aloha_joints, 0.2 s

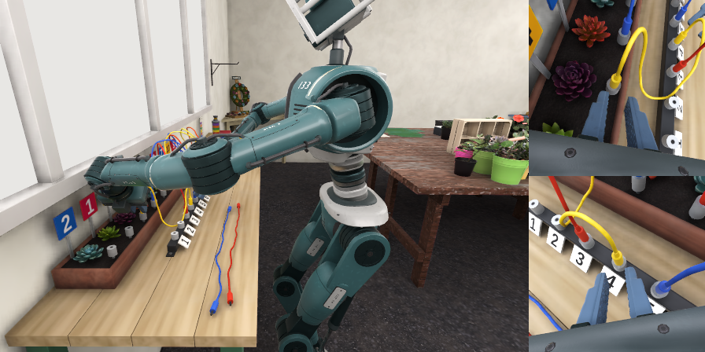R joints 66 53 -97 117 37 -37 38, 454 -109 72, 48 47 -74, 72 -69 3, 21. L joints 73 28 -85 57 119 -62 -74, 588 85 108, 1 -67 -74, -100 -1 0, 21. Torso joints 429. Base. Camera 238 824 466, -2 -94 -33, -100 1 1
[1.267, 0.483, -1.475, 1.003, 2.078, -1.077, -1.286, 0.19, 1.147, 0.929, -1.698, 2.043, 0.645, -0.651, 0.660, 0.19, 0.429, 0.000, 0.000, 0.000]

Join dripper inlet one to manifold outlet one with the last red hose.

[1.314, 0.597, -1.535, 1.170, 1.988, -1.087, -1.161, 0.19, 1.213, 0.965, -1.755, 2.127, 0.737, -0.760, 0.555, 0.19, 0.429, 0.000, 0.000, 0.000]
